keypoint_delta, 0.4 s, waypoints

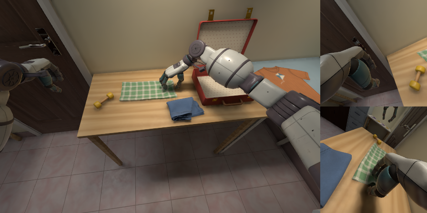R 69 576 571, -5 100 -1, -100 -5 -8, 50, tips 22 23 153, 30 93 155, 6 94 155. L -459 415 430, -6 98 20, 28 21 -94, 41, tips 22 -27 153, 29 -88 155, 6 -88 155. Base. Head -6 54. Camera 600, 0 81 59, 100 0 0

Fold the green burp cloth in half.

R500505500496500500505501501t500500500i500501500m500500500 L500499501502502495499500504t500500500i500499500m500500500 B500500500
